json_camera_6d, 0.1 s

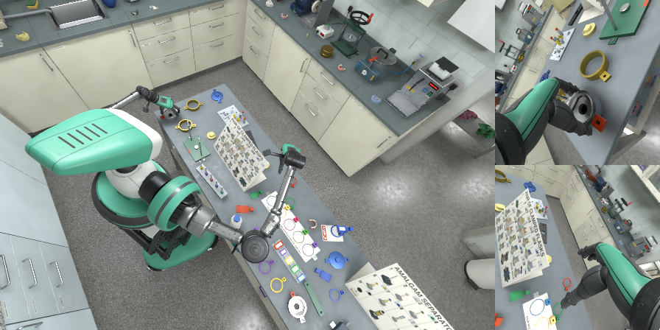R 156 -23 1026, -10 45 89, 21 -86 46, 96, tips 15 -12 123, 21 106 124, 4 106 125, -13 107 122, -28 104 102. L -491 -328 1435, -10 32 94, -99 0 -11, 79, tips 15 0 126, 23 -95 127, 6 -93 125, -10 -41 58, -22 -40 52. Base. Camera 1214, 10 -45 -88
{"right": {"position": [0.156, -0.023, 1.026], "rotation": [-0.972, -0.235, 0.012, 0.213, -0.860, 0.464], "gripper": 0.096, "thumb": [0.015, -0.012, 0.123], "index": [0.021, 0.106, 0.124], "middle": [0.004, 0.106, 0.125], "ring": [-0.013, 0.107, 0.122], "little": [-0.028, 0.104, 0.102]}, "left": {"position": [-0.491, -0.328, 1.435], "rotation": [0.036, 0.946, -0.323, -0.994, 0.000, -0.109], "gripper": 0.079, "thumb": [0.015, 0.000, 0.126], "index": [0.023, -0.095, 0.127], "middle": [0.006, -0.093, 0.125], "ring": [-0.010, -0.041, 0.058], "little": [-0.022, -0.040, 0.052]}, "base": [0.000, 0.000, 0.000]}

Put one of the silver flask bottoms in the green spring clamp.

{"right": {"position": [0.156, -0.022, 1.026], "rotation": [-0.972, -0.235, 0.012, 0.213, -0.860, 0.464], "gripper": 0.096, "thumb": [0.015, -0.012, 0.123], "index": [0.021, 0.106, 0.124], "middle": [0.004, 0.106, 0.125], "ring": [-0.013, 0.107, 0.122], "little": [-0.028, 0.104, 0.102]}, "left": {"position": [-0.482, -0.324, 1.381], "rotation": [0.035, 0.946, -0.324, -0.994, -0.001, -0.109], "gripper": 0.064, "thumb": [0.015, -0.016, 0.127], "index": [0.023, -0.091, 0.128], "middle": [0.006, -0.080, 0.124], "ring": [-0.010, -0.041, 0.058], "little": [-0.021, -0.041, 0.052]}, "base": [0.000, 0.000, 0.000]}
